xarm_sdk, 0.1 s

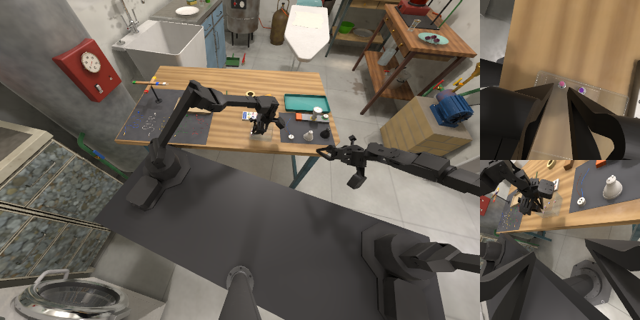R 301 -147 181, 31 69 -65, 60 -67 -43, 66. L 419 168 31, -11 31 -94, 97 25 -4, 19. Camera -144 25 691, 48 19 -85, 37 -93 0
right.set_servo_cartesian([301.0, -146.9, 180.6, -146.3, -38.6, 18.9])
right.set_gripper_position(850)
left.set_servo_cartesian([419.0, 167.8, 31.4, -177.8, -19.2, 103.5])
left.set_gripper_position(251)

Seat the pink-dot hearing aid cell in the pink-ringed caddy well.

right.set_servo_cartesian([300.9, -146.8, 180.8, -146.2, -38.6, 18.9])
left.set_servo_cartesian([419.1, 167.9, 31.3, -177.7, -19.2, 103.4])
left.set_gripper_position(252)
